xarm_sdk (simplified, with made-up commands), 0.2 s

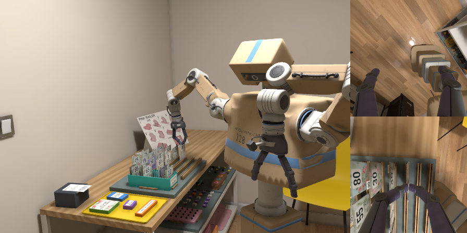R -12 -744 150, -19 -5 -98, -62 78 8, 0, tips 0 -6 145, 0 5 146. L 287 290 295, 0 0 -100, 0 -100 0, 126, tips 0 75 146, 0 -74 147. Base. Camera 941 928 659, -47 -86 -18, -87 49 -5
right.set_servo_cartesian([-11.8, -744.3, 150.2, 175.6, -10.3, -140.9])
right.set_gripper_position(0)
right.move_thumb(0.0, -6.3, 145.0)
right.move_index(0.0, 4.8, 146.0)
left.set_servo_cartesian([286.9, 290.3, 295.2, -180.0, 0.1, 0.0])
left.set_gripper_position(850)
left.move_thumb(0.0, 74.6, 146.0)
left.move_index(0.0, -74.0, 146.6)
base.move(0.0, 0.0, 0.0)

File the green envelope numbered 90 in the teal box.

right.set_servo_cartesian([-1.9, -738.9, 191.9, 175.7, -10.0, -140.9])
right.move_thumb(0.0, 17.0, 130.6)
right.move_index(0.0, -29.6, 121.5)
left.set_servo_cartesian([286.9, 290.4, 295.2, -180.1, 0.1, 0.0])
base.move(0.1, 0.2, 0.0)
